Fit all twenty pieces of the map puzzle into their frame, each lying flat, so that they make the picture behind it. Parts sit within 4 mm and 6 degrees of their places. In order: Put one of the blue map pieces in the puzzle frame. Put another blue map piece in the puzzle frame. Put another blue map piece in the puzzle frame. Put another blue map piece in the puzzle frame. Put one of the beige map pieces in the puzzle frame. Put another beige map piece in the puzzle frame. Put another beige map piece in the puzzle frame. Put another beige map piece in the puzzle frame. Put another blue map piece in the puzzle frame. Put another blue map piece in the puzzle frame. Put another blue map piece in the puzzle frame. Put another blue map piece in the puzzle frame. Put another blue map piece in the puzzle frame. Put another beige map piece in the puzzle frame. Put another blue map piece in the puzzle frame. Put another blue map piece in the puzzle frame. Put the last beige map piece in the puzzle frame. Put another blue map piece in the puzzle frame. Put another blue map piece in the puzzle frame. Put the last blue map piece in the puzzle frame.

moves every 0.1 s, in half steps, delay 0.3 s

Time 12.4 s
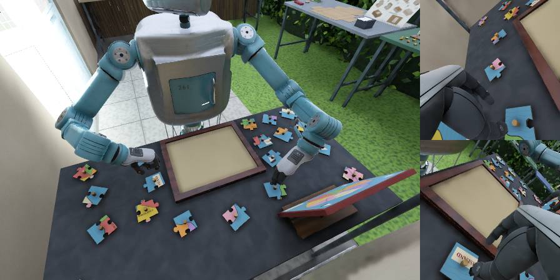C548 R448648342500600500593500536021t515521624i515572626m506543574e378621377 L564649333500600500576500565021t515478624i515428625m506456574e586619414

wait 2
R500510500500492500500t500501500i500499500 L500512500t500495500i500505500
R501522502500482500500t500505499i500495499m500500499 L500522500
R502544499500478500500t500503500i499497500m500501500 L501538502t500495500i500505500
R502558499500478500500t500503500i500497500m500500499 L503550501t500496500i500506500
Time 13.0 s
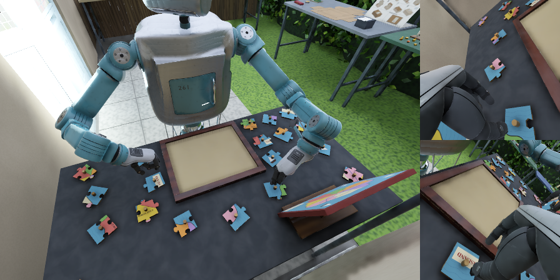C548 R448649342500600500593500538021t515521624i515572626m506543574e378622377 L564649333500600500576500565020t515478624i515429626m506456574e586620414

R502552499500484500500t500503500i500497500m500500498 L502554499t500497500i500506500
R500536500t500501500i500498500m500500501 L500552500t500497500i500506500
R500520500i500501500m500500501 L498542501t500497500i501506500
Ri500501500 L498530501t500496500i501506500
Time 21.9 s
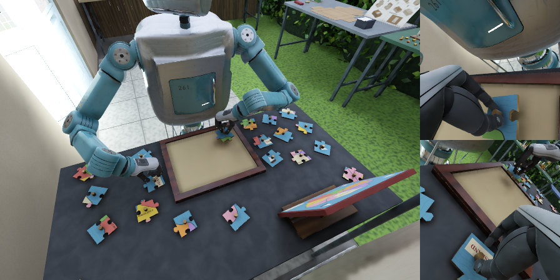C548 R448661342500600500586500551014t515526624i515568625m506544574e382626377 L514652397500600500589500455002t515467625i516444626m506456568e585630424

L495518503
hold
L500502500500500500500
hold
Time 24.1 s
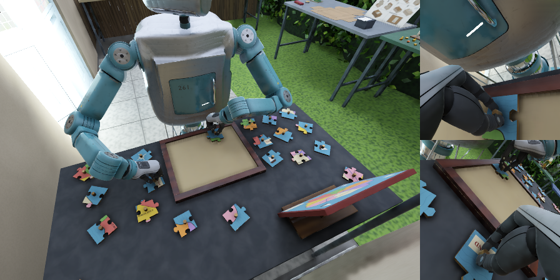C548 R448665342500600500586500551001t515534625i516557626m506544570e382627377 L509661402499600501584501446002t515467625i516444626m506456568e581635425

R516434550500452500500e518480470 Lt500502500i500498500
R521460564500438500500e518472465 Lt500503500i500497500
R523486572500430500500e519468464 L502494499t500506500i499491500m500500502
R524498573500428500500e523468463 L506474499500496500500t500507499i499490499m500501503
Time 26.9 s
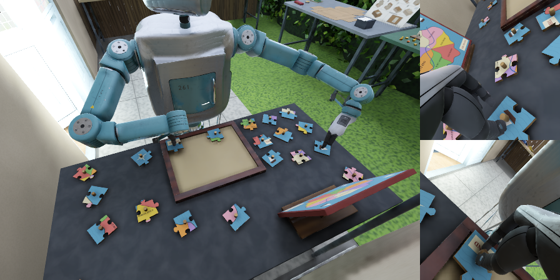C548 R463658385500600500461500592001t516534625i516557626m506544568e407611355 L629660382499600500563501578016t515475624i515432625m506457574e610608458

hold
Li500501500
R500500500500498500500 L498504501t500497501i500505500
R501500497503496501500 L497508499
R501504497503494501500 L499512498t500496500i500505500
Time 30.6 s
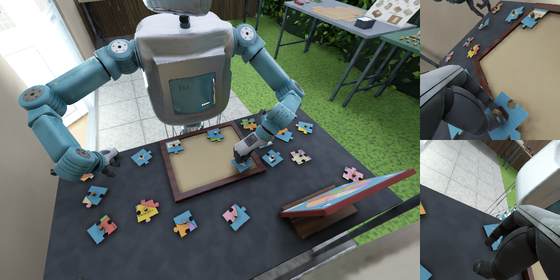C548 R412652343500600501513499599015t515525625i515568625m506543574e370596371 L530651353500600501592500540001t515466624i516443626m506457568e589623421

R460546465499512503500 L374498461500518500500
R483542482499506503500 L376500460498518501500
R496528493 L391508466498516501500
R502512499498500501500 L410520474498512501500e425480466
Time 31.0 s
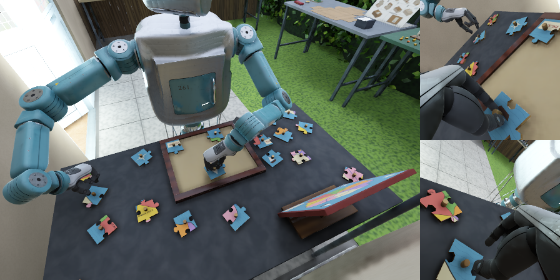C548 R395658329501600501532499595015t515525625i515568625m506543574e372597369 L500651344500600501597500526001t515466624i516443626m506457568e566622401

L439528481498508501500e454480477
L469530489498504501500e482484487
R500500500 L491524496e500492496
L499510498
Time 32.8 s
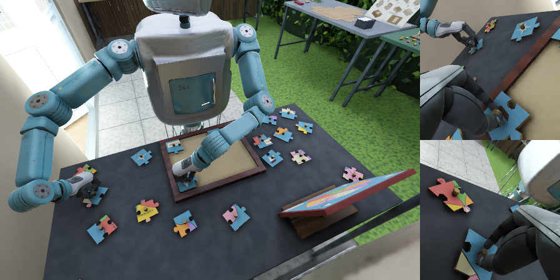C548 R394664328500600501533500595001t516536625i516561625m506543574e374600368 L480660338497600500598503519001t515466624i516443626m506457568e550619394

Rm500500497
Rt501506499i501495499m500500497
Rm500500497 Lt501495499
R501488502m500500497 Lt500498499i500503499
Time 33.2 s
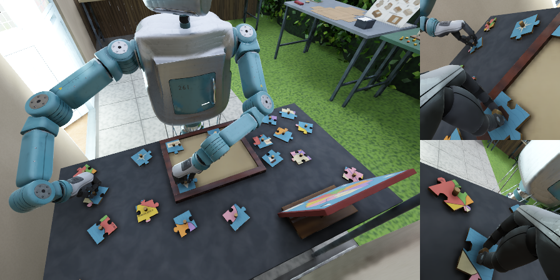C548 R394665328500600500533500595000t515537625i515561626m506543574e374600368 L479661337497600500598503518001t515466624i516443626m506457568e550619394

R503468501500504500500 Lt500501500i500499500
R523446504500518500500
R552430508500538500500 Lt500501500i500498500
R576444514500556500500 Lt500502500i500498500
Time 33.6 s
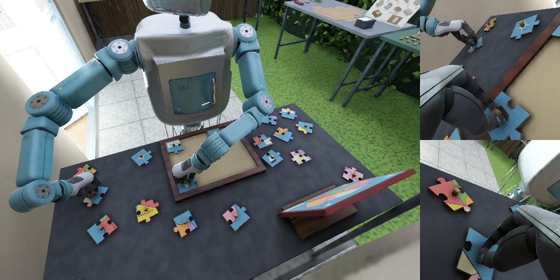C548 R394663328500600500533500594000t515537625i516560626m507543570e374599369 L479661337497600500598503518002t515467624i516443626m506457568e550619394

R591472517499568498500 Lt500504500i499496500
R598494517499574498500e473490526 L503486501500498500500t500509500i499490500m500500502
R601500518502576499500 L509466500500496500500t500506500
R602500520501576497500 L539456501500482500500t500503500m500500502
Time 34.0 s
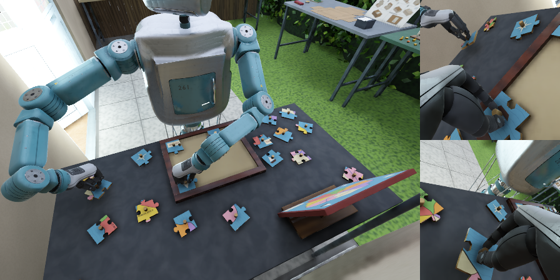C548 R406652330499600500560501580000t515537625i516560626m507543569e369595372 L479661337497600500598503518005t515468624i516441626m506457568e550619394

R601502518499576498500 L581458506500464500500m500500502
R601502518499576498500 L614472509500450500500m500500502
R601500518499578498500 L630486509500442500500m500500502
R598500517499574498500 L631498511502440499500m500500502
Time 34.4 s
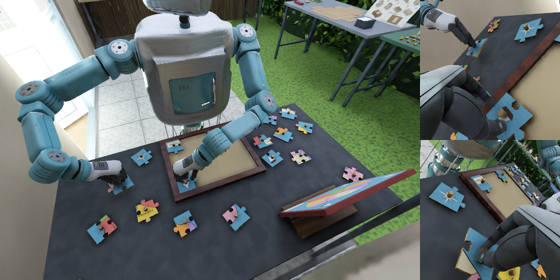C548 R424651333499600500590501544000t515538625i516560626m507543569e365594376 L483656337497600499597503524015t515475624i515432626m506457570e554618394

R594500517499570498500 L626500509502442499500m500500502
R592500518499566498500 L620502508502444499500
R592500518499566498500 L622502507502444499500
R594500517499570498500 L626500509500444500500
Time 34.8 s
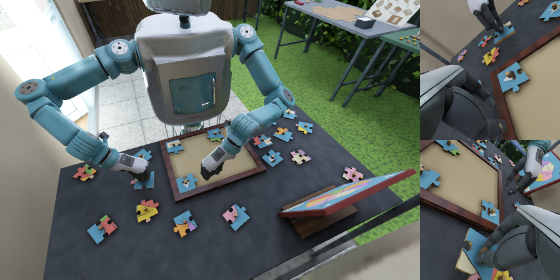C548 R445651336498600500600502492000t515538625i516560626m507543569e365594377 L508652339498600498580503559016t515475624i515431626m507457573e575620405

R597500515499574498500 L630500509500442500500
R599498515498576496500 L633500510502438499500e548488558
R599498515498576496500 L635500509502438499500e542484552
R597502515499574498500 L637500510502438499500
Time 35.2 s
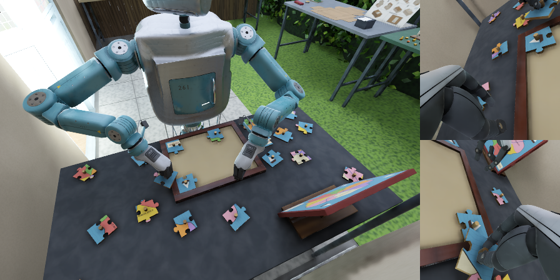C548 R464652339498600501585502447000t515538625i516560626m507543569e373600369 L534652340499600498550502587016t515475624i515431626m507457574e589621418

R586512515500566500500e647544473 L637500510502438499500
R568524513498554501500e620534490 L637502510502438499500
R541530508498534501500 L636500508500438500500
R520530503500516500500 L635500509500438500500
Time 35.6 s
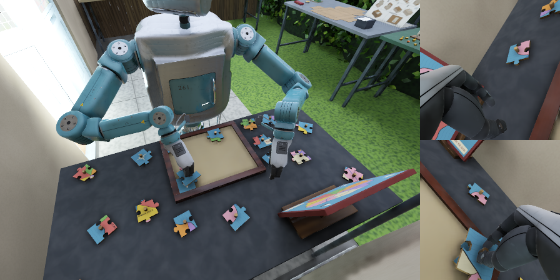C548 R487652343501600501540500408000t515538625i516560626m507543569e407615357 L566652342499600499502501600016t515475624i515431626m507457574e599618432

R505518502 L636500511501436497500
L637500510501438497500
L637500510502438499500
L636500508500438500500
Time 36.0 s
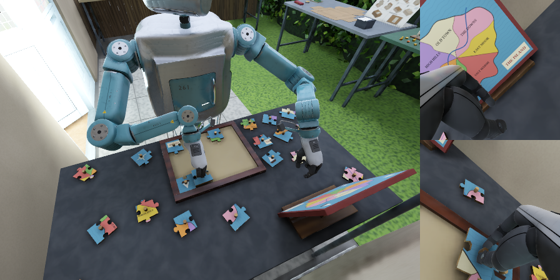C548 R494657344500600500520500402000t515538625i516560626m507543569e417619357 L591652343499600499463501593016t515475624i515431626m507457574e602616436

L634500507500438500500e495482466
L629504507501440497500e492478456
L609522507501450497500
L580540504501464497500
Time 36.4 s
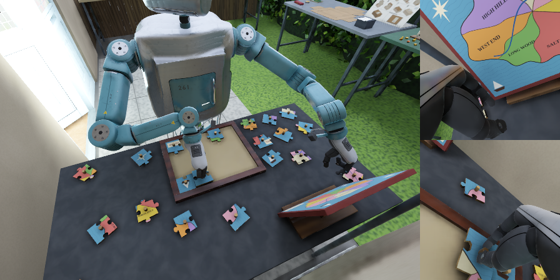C548 R495658344500600500520500402000t515538625i516560626m507543569e417619357 L620652345499600500426500567016t515475624i515431626m507457574e602614434

L544544501499480498500
L517536498499492498500
R500500500 L502522499
hold
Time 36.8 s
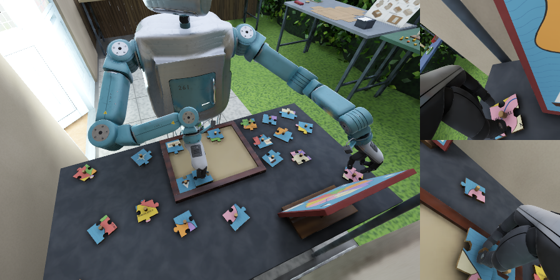C548 R494658344500600500520500402000t515538625i516560626m507543569e417619357 L645657346500600500406500534016t515475624i515431626m507457574e599612424

hold
Lt500499500i500503500
L499502498t500495500i500507500
L500508500i500507500
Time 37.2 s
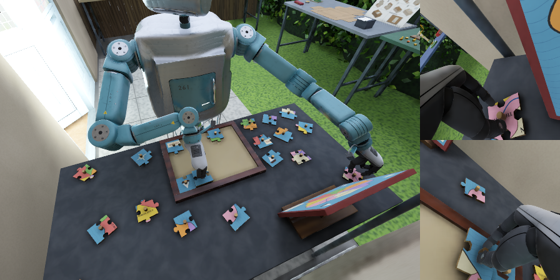C548 R495658344500600500520500402000t515538625i516560626m507543569e417619357 L645661346500600500405500532016t515475624i515431626m507457574e598613424

R501502502498500501500 L500510500t500495500i501508499
R501506502 L500512500t500496500i501507500
R501510502 L500510500t500496500i501506500
R500512500 L500510500t500496500i501506500
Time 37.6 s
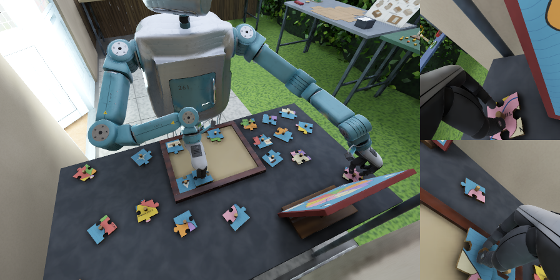C548 R495658344500600500520500402000t515538625i516560626m507543569e417619357 L645662346500600500406500533007t515470624i515439626m507457574e598613424

R500512500499502498500 L500508500t500495500i501507499
R501512497500504500500 L500508500503500501500t500497499i500505498
R502508499500504500500 Lt500496499m500500498
R502504499 Lt500496498m500500497
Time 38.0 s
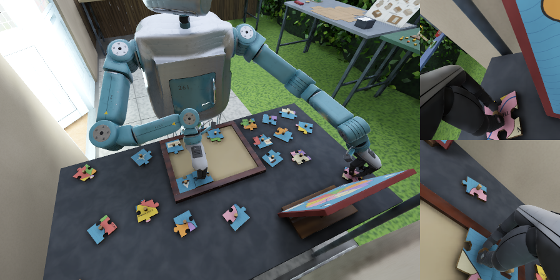C548 R495660344500600499520499402000t515538625i516560626m507543569e418620358 L645664346500600500406501533002t515467625i516444626m507457574e598613424

Li501504499m500500497
Lm500500497
hold
Rt501503499i500497499m500500499 L500498500
Rt500501500i500499500m500500499 L498478501500502500500
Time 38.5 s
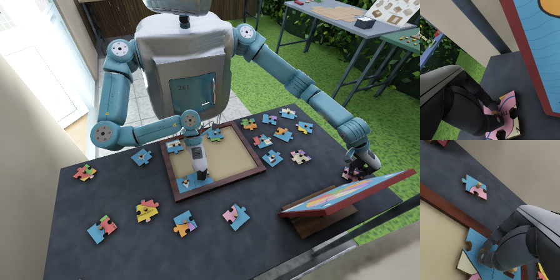C548 R495661344500600499518499402000t515537625i516560626m507543569e418621358 L645665346500600501406500533002t515467624i516444626m507457570e597613423

Rt500499500i500501500m500500501 L489456501498508501500
Rt500499500i500502500m500500501 L462436502498526501500
Rt500498500i500502500 L432434505500546500500
Rt500498500i500503500 L408456507500562500500
R497496499t500492500i499506500m500500501 L395484507500572500500e525498566
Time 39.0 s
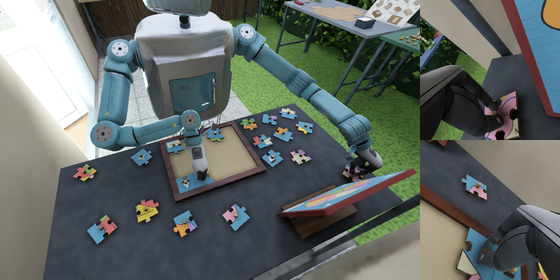C548 R495661344500600499518499402001t515536625i516561626m507543569e418621358 L644659346500600500407500537001t515467624i516444626m507457569e600612427

R494478497500494500500t500489499i499508499m500500502 L388500508501576502500
R486458492500484500500t500492499i499505500 L387502509501576502500
R465456478500460500500i500501500m500500502 L388500508501576502500
R446466463501438502500m500500502e388444495 L388500508501578502500
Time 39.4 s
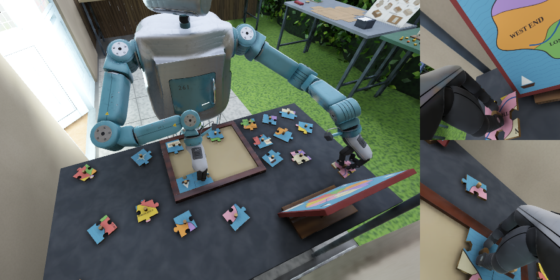C548 R494661344500600499518499402008t515531625i515566626m507544570e417620358 L625651348501600500433501574001t515467624i516444626m507457569e605612440

R433480457500426500500i500499500m499500502e371440511 L387500507501578502500
R433492457502422499500m499500502e379444525 L387500507501576502500
R433500457503422501500 L387500507499576503500t501496499m500500499
R432500455502424499500m500500501 L387500507499576503500
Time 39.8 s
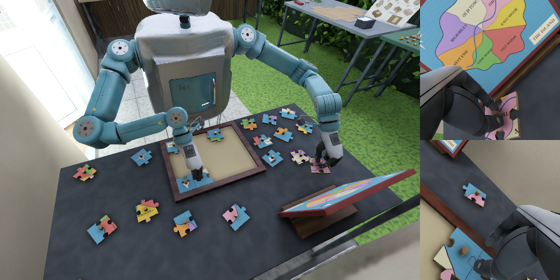C548 R486653339500600499549499413015t515525624i515568626m507543573e398610357 L601651350501600500481500598001t515467624i516444626m507457569e607612445

R433500457502426499500 L393502508501574502500
R436498457500428500500e469466510 L396500506501572502500
R439500458500428500500 L401500506500570500500
R439500458500428500500 L401500506500568500500
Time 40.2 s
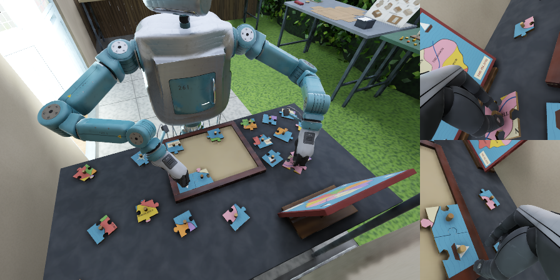C548 R472652330500600500587501452015t515525624i515569626m506543574e381601363 L578651352501600500534500594001t515467624i516444626m507457569e605613442

R440502460500426500500 L396500506501570502500
R438502461500424500500 L393500508501574502500
R443516463500428500500 L390500507500574500500
R450534466500438500500 L390500507500574500500
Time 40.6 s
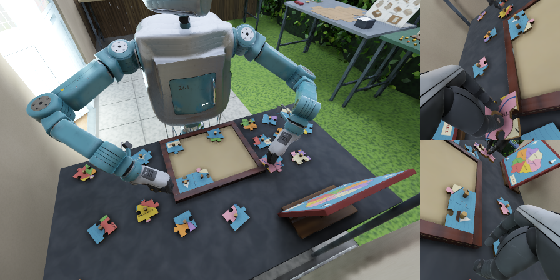C548 R460652322499600500600501494015t515525624i515569626m506543574e380599363 L560651354501600500571499570001t515467624i516444626m507457568e602616435

R465544478500458500500 L390500507500576500500
R483540489498478501500 L390500507501576502500
R494526497 L390500507500574500500
R497512499499498503500 L391500509500574500500
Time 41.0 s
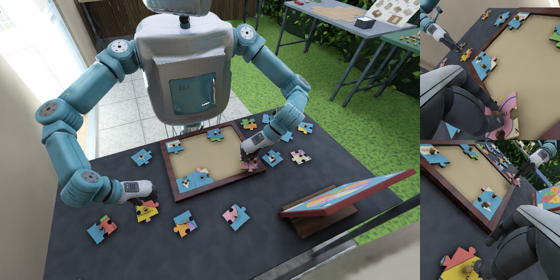C548 R448655315500600500591500542015t515525624i515569626m506543574e388601359 L537651356501600499597499524001t515467624i516444626m507457568e592618420

L391498509500574500500t502496499e404480425
L390500507500574500500e394474430
R500500500500500500500 L401508506500568500500e395476445
L415520507500558500500e408474457
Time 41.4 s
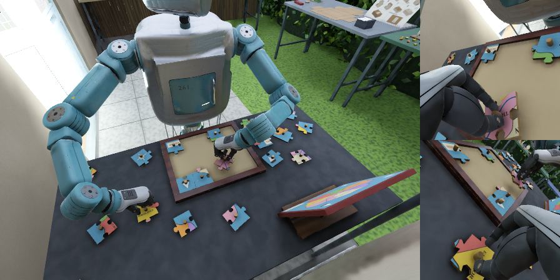C548 R446661313500600500586500551015t515525624i515569626m506543574e392603358 L514652358500600499595499469001t515467624i516444626m507457568e576618404

L444528506498538501500e439474472
L471530502498520501500e470480487
L490522499e490490494
hold
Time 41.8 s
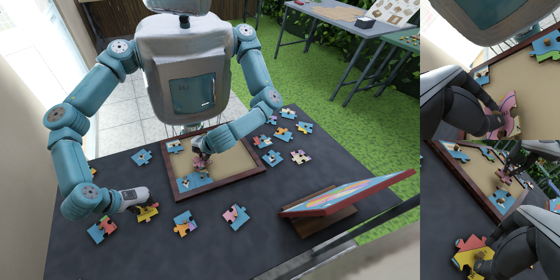C548 R446661313500600500586500551015t515525624i515569626m506543574e392603357 L492654360500600500567500425002t516467624i516444626m507457568e551611390

L500502500500500500500
R500498500
hold
R500502500t500504500i500495500 L502500499501502502500
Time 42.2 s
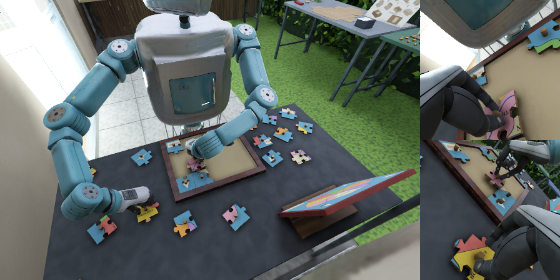C548 R446661313500600500586500551015t515525624i515569626m506543574e392603357 L489658360500600499563500422002t516467624i516444626m507457568e550610390

R500506500t500505500i500494500 L501500497504508507500e498492496
R500510500i500494500 L501502497506512511500
R500510500t500504500i500494500 L502506499505508509500e495490496
R500510500t500504500i501494500 L500510500
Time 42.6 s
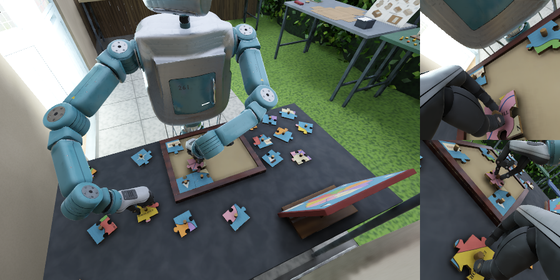C548 R446662313500600500586500551012t515527624i515566626m506543574e392603357 L490658360499600500561501421002t516467624i516444626m507457568e550609389

R500510500t500504500i501493500 L500510500500500500500
R500508500t500504500i501493500 L498512501e499498498
R500506500t500504500 L500512500e503494496
Rt500503499i500495498m500500499 Le502494499
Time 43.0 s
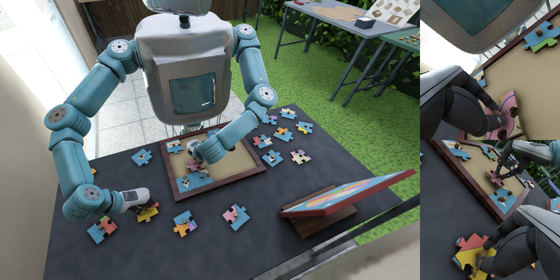C548 R446663313500600500586500551005t515532624i516560626m506543574e392604357 L490659360494600503558506418002t516467624i516444626m507457568e549608389

Rt501504499i501495498m500500497 L500502500
Ri501496498 Lt499496499
Rm500500497
Rm500500497
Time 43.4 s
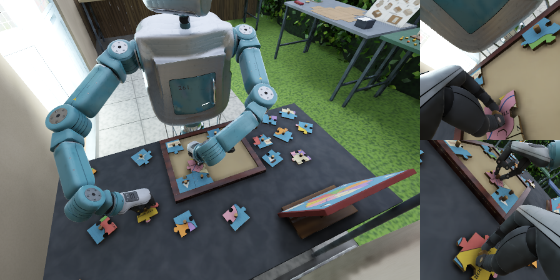C548 R446664313500600500586500551001t515533625i516556627m506543574e393605357 L490661360494600503557506418002t516467624i516444626m507457568e549608389

R500494500 Lt500498500i500503499
R501478502 Lt501500500i500501500
R506458511 Lt501501500i500499500
R518444529e472474506 Lt500501500i500498500
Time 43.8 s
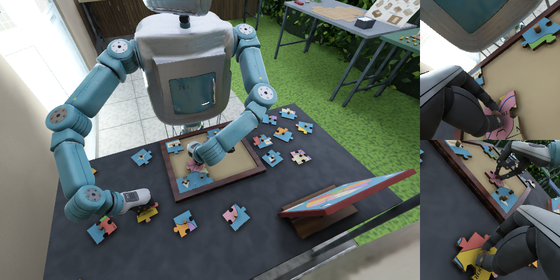C548 R446665313500600500586500551001t515533625i516556626m506543570e393605358 L489661360494600503557506418001t515467624i516444626m507457568e549608389

R532444551500502500500e465474510 Lt500502500i500498500
R544458572502504499500 Lt500503500i500497500
R552476588502506499500 L503492501t500507500i499490500m500500502
R556490595 L510472501500498500500t500507500i499489500e519480497
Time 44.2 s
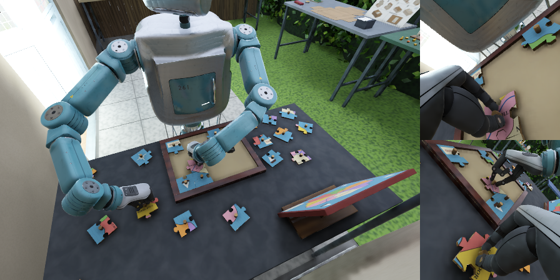C548 R448657316500600500586500551001t515533625i516556626m506543569e390602358 L489661360494600503557506418003t516468624i516443626m507457568e549608389

R561498599500504500500 L531458503500490500500t499504500i499492499m500500502e547474502
R562500601501506497500 L572458506499478498500t499501500m500500502e590480519
R562500601501506497500 L609468511499468498500m500500502e622492541
R561500599502506499500 L629484516499462498500m500500502e633498560
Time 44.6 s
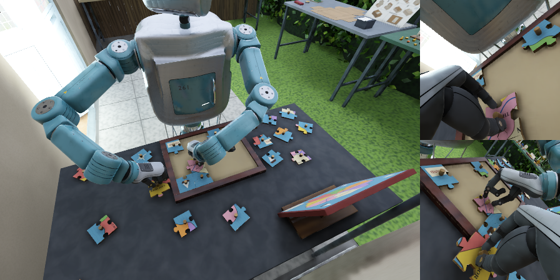C548 R458651333499600500588501548001t515533625i516556626m506543569e383600361 L490659360494600503558506419013t516474624i516435626m507457570e550606388

R560502597 L638496519502460499500m500500502e624498574
R555504593502504499500 L639500518502458499500e611496583
R550508584500504500500 L641500517501458497500e598492588
R543516570500504500500 L641500517501460497500m499500501e584490588
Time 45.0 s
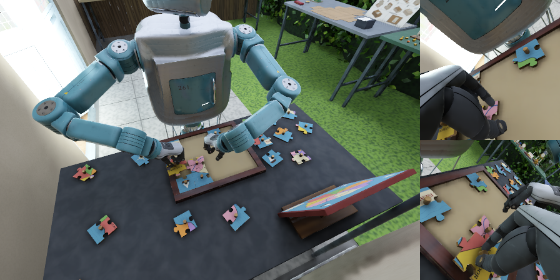C548 R471651353500600500590500545001t515533625i516556626m506543569e384601361 L510652362495600500573504432016t515475624i515432625m507457572e573604395

R530524552 L641502517501460497500e572488586
R516528530502502499500 L638500516501458497500e560488586
R507522512 L638500516501458497500e549486582
L638500516501460497500e539482572
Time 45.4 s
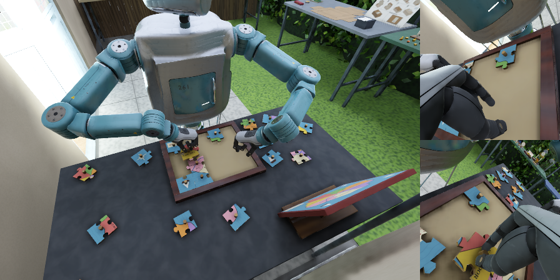C548 R483654372499600500591501542001t515533625i516556626m506543569e392606358 L543652365496600499592503460016t515475624i515431625m506457574e599601418

R500504500 L638500516501460497500e530482563
L638500516503458496500e522484554
L631508515503462496500e515490540
L607528512501468497500
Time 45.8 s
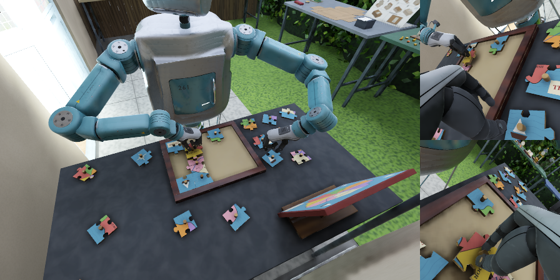C548 R485657375500600500591500541001t515533625i516556626m506543569e393607358 L569652368498600499599502486016t515475624i515431625m506457574e606599430

L575542509501478497500
L541544505501488497500
L516532500
L502518499
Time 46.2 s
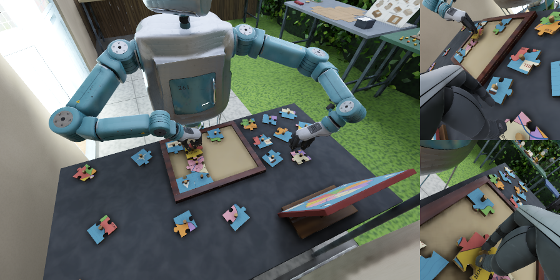C548 R485658375500600500591500541001t515533625i516556626m506543569e393608359 L596654371499600500599501513016t515475624i515431625m506457574e610597439

L500506500500500500500
L500500500
hold
hold
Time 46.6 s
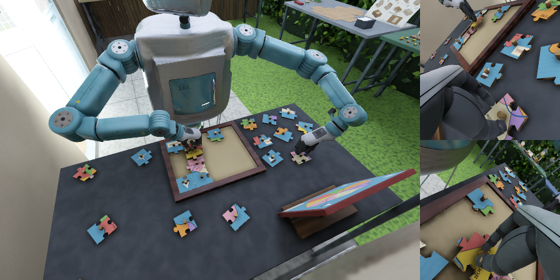C548 R485658375500600500591500541001t515533625i516556626m506543569e393608359 L601661371500600500598500519016t515475624i515431625m506457574e609600439

hold
R500500500498502501500 L498502501t500495500i500503500
R503502501496504502500 L498506501i500504500
R503504501493506504500 L498510501t500495500
R501506502 L499512498t500495500i500504500
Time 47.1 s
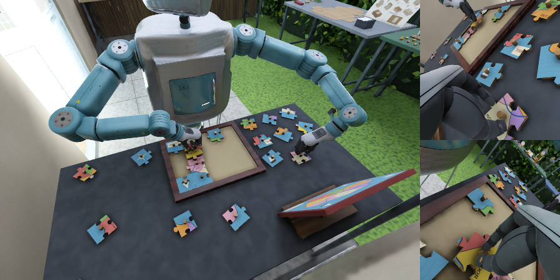C548 R485658375500600500591500541001t515533625i516556626m506543569e393608358 L601661371500600500598500519015t515474624i515432625m506457574e609600439

R501508502 L499510498t500496500i500504500
R501512502 L500510500t500496500i500504500
R500512500 L500508500t500495500i500504500
R499512498500498500500 L500506500i500504500
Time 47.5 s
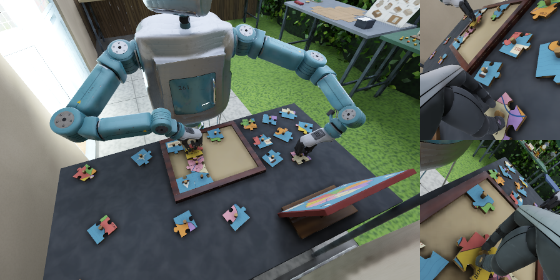C548 R485659375498600497592503538001t515533625i516556626m506543569e393608358 L601663371500600500598500519007t515469624i516436625m506457574e609601438

R498510496500496500500 Lt500495500i500504500
Lt500499500i500501500
Lt500496499i500503499m500500499
L500502500t500496498m501500497
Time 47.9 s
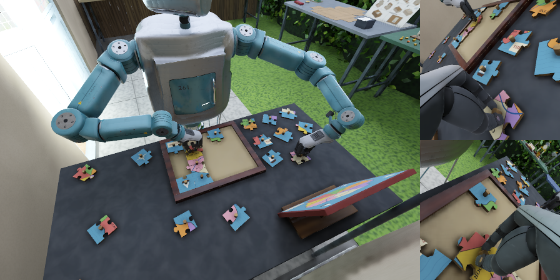C548 R485661375498600497592503539001t515533625i516556626m506543569e394609359 L601665371500600500598500519001t515464625i516440626m506457574e609601438

Lt500494498i501505499
Lm500500497
Lm500500497
Rt500502499i500499499 L498488501
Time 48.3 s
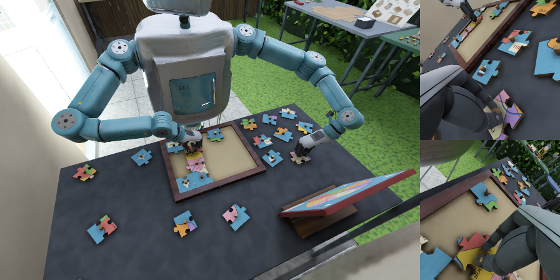C548 R485661375498600497592503540001t515533625i516556626m506543569e394609359 L601665371500600500598500519000t515464624i516440625m506457572e609601438

Rt500501500i500501500 L496468500
Rt500499500 L473446496
Rt500498500i500501500 L439432492
Rt500497500i500502500 L402442492500502500500e507478508
